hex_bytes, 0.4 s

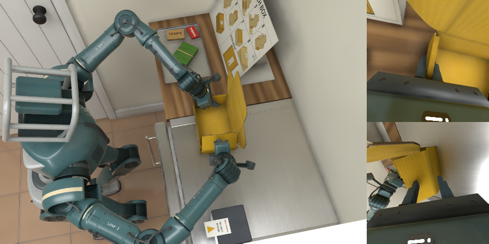R 92 1153 465, -3 76 64, 8 64 -76, 45. L 92 1239 703, 52 85 6, 12 0 -99, 9. Base. Camera 1262, -3 89 45, 100 3 0

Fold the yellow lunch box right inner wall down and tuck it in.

7EA78D9A580080080073C800800800800800800EDA800800800
